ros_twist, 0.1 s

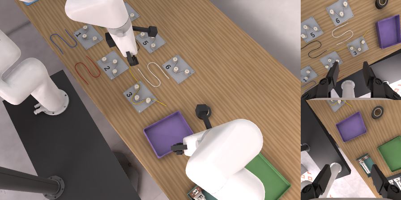R 365 -205 1093, -5 19 -98, 87 -48 -14, 89. L 397 190 1037, 14 -16 -98, -38 -92 9, 57. Camera 170 -253 1808, 22 31 -92, 83 -55 2

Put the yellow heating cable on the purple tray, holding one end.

right_twist: {linear: {x: -0.034, y: -0.116, z: 0.000}, angular: {x: 0.00, y: 0.00, z: 0.00}}
right_gripper: {position: 0.089}
left_twist: {linear: {x: 0.036, y: -0.137, z: -0.149}, angular: {x: -0.04, y: -0.20, z: -0.63}}
left_gripper: {position: 0.046}
